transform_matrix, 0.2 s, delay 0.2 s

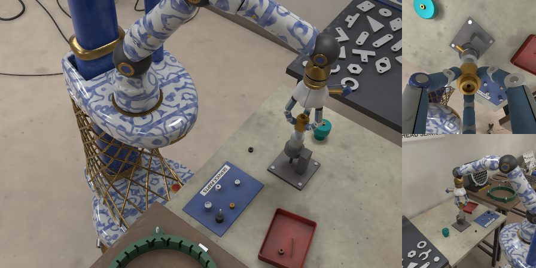R 486 276 218, -1 0 -100, 41 -91 0, 29, tips 0 -22 146, 19 11 146, -20 12 146. Base. Camera 983 -476 1213, -49 39 -78, 60 80 2
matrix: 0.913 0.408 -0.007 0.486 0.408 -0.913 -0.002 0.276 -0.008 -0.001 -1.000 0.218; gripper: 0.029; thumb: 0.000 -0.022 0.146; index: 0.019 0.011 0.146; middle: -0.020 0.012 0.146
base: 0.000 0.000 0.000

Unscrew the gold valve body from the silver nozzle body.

matrix: 0.246 0.969 -0.010 0.485 0.969 -0.246 0.000 0.275 -0.002 -0.010 -1.000 0.219; gripper: 0.014; thumb: 0.000 -0.002 0.136; index: -0.004 -0.002 0.132; middle: 0.004 -0.002 0.132
